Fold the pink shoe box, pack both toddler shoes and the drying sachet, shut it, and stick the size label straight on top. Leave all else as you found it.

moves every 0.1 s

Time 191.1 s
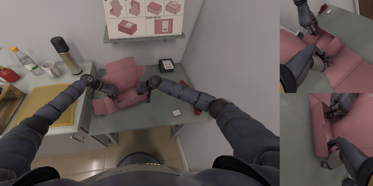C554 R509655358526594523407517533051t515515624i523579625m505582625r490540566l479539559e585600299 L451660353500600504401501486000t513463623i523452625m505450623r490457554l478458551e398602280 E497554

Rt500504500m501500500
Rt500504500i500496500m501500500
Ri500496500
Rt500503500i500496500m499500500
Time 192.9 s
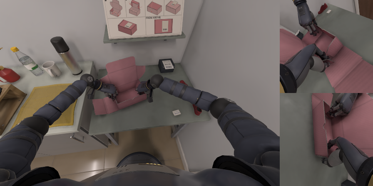C554 R509655358525594524406517531036t515528624i524572625m507587625r490541565l479539559e586599299 L451660353500600504401501486000t513463623i523452625m505450623r490457554l478458551e398602280 E497554

Rr500500497l501501498
Rr500500497l501501498
hold
Rl500500499
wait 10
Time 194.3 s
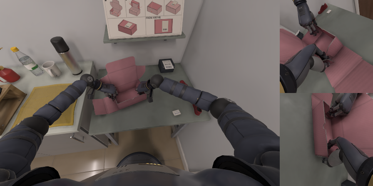C554 R509655358525594524406517531034t515530623i524571625m507586625r490540562l479540556e586599299 L451660353500600504401501486000t513463623i523452625m505450623r490457554l478458551e398602280 E497554

R500505505497497500500
R500505507496494501500
R500504508496493502500t500502500i500497500m500496500r500500501l500500501
R500504507496493502500
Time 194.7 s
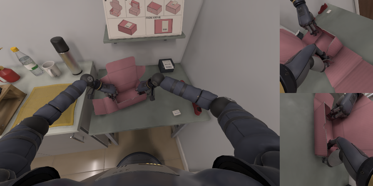C554 R509655359522595523404516525032t515530623i524571625m507584625r490540561l479540556e586598300 L451660353500600504401501486000t513463623i523452625m505450623r490457554l478458551e397602280 E497554

R500504508496493502500t500502500
R499504508496493502500t500503500i499496500m500498500
R499504508496493502500m500498500
R499504508496493502500t500503499m500498499
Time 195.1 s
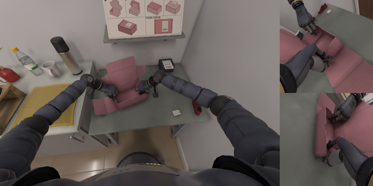C554 R509655360515597520402513512028t515532624i524569625m507581625r491540562l479540557e585597301 L451660353500600504401501486000t513463623i523452625m505450623r490457554l478458551e397602280 E497554

R499504509496493502500t500503499i499496499m500497499
R499504509495493502500m500498500
R499504508495493502500t500504499i500495499
R499504508495494502500t500505499m500499500
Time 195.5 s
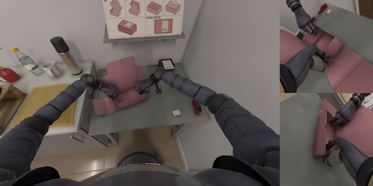C554 R509655361511598516401510502025t515533623i523568625m507579625r491540562l479540557e583597303 L451660353500600504401501486000t513463623i523452625m505450623r490457554l478458551e397602280 E497554

R499504508495494501500t501506498i499495499m500498499r499501500
R499504508495494501500t501507498i499494499m500497499l500500499
R498504508495494502500t501508498
R498504508495494502500t500509498i499493499m500498500r500500499
